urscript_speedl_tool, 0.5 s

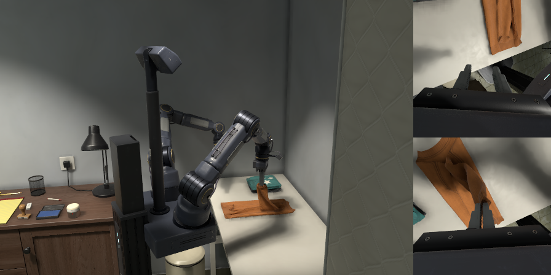R 256 770 1755, -2 100 -9, -29 -9 -95, 3. L 68 771 1976, 8 91 -41, -20 -38 -90, 42. Base. Camera 1702, -1 29 96, 100 3 0

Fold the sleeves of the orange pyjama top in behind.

speedl(in_tool([-0.077, -0.055, -0.039, 0.00, -0.03, 0.29]), a=5) # right
rq_move(242) # right
speedl(in_tool([-0.001, -0.006, -0.003, 0.01, 0.00, 0.08]), a=5) # left
rq_move(158) # left
set_base([0.000, 0.000, 0.000])
